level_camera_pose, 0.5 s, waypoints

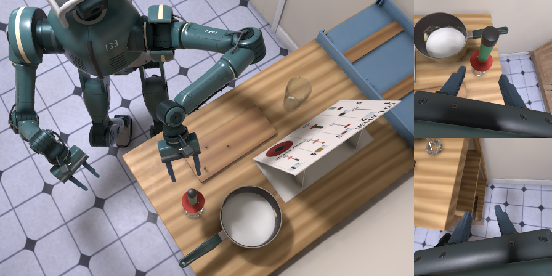R -371 1241 290, 50 78 -38, -62 1 -78, 45. L -49 1094 277, 17 79 -59, -97 2 -26, 65. Base. Camera 1331, 1 94 33, 100 -1 0
R407810322550578462438501422045 L488773319517579441403502474065 B500500500

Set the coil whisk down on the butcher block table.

done
